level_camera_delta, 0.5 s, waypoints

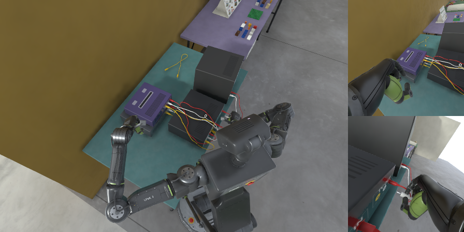R 400 1338 777, -17 91 38, 51 -25 83, 1, tips 18 35 106, 18 56 108, 7 46 63, -10 43 55, -22 42 50. L -171 973 509, 39 91 15, 36 0 -93, 11, tips 18 -29 106, 17 -65 107, 6 -43 74, -10 -40 66, -21 -39 60. Base. Camera 1391, 0 86 51, 100 0 0

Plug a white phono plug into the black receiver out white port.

R494500502499500498499t500507497i502492496m500500500r499500500l500500500 L500500500500500500501t500500500i500500500m500500500r500500499l500500500 B500500500
